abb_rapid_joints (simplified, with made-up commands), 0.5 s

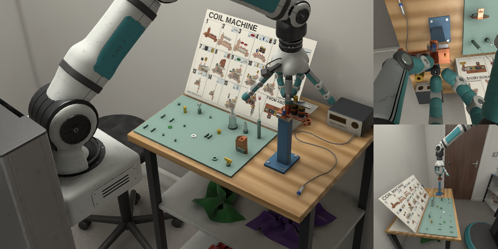R joints 11 42 83 0 56 -47, 671 -120 237, 0 0 -100, 82 58 0, 18, tips 0 -18 146, 113 -37 129, 10 14 147, -10 14 147, -113 -36 129. Torso joints 789. Base. Camera -444 -944 1162, 54 60 -59, 71 -70 -6
MoveAbsJ [11.3,41.7,82.5,0.4,55.6,-46.9], v10, fine, tool0;
g_MoveTo 18.3;
Set_thumb [0.0,-17.8,146.3];
Set_index [113.1,-36.7,128.9];
Set_middle [9.7,13.6,146.8];
Set_ring [-9.8,13.8,146.9];
Set_little [-112.5,-36.4,129.3];
Set_torso [788.6];
Set_base [0.0,0.0,0.0];

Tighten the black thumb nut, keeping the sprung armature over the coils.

g_MoveTo 0.0;
Set_thumb [0.0,-8.2,144.2];
Set_index [113.1,-36.8,129.1];
Set_middle [3.7,5.0,144.5];
Set_ring [-3.9,5.4,144.9];
Set_little [-112.3,-36.0,129.4];
Set_base [-0.1,-0.1,0.0];
